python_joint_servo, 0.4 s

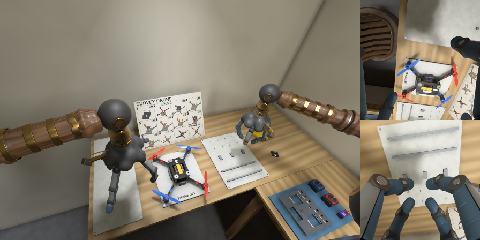R joints 77 77 -92 121 77 -95 7, 552 -399 190, 0 0 -100, 80 61 0, 38, tips 0 -29 179, 29 0 179, 0 29 179, -29 1 179. L joints 58 91 -90 137 90 -89 -46, 481 199 274, 1 -1 -100, 57 82 0, 149, tips 0 84 179, 137 0 165, 0 -85 179, -146 0 158. Torso joints 434. Base. Camera 116 170 852, 68 -28 -68, -33 -94 6
right.servo_j([1.337, 1.340, -1.611, 2.108, 1.346, -1.650, 0.115])
right.gripper.move(0.038)
right.move_thumb(0.000, -0.029, 0.179)
right.move_index(0.029, 0.000, 0.179)
right.move_middle(0.000, 0.029, 0.179)
right.move_ring(-0.029, 0.001, 0.179)
left.servo_j([1.015, 1.584, -1.565, 2.386, 1.577, -1.555, -0.808])
left.gripper.move(0.149)
left.move_thumb(0.000, 0.084, 0.179)
left.move_index(0.137, 0.000, 0.165)
left.move_middle(0.000, -0.085, 0.179)
left.move_ring(-0.146, 0.000, 0.158)
torso.move(0.434)
base.move(0.000, 0.000, 0.000)

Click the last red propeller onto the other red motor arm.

right.servo_j([1.335, 1.342, -1.606, 2.107, 1.350, -1.654, 0.116])
right.gripper.move(0.039)
right.move_middle(-0.001, 0.030, 0.179)
right.move_ring(-0.029, 0.000, 0.179)
left.servo_j([1.195, 1.633, -1.475, 2.352, 1.679, -1.591, -0.981])
left.gripper.move(0.150)
left.move_thumb(0.000, 0.085, 0.179)
left.move_index(0.141, 0.000, 0.162)
torso.move(0.431)
